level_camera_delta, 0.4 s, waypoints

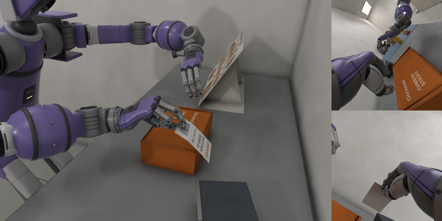R 34 312 510, 88 47 -11, 46 -88 -10, 0, tips 15 42 124, 24 53 125, 7 53 125, -10 43 56. L 93 324 729, 22 87 -44, 34 35 87, 32, tips 15 -24 124, 21 -71 125, 4 -71 125, -12 -71 122. Base. Camera 1336, 0 47 88, 100 0 0

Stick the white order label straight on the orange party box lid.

R480501641500516500500t501511496i498494498m499493497r500500500 L500500500500500500501t500500500i500501500m500500500r500500500
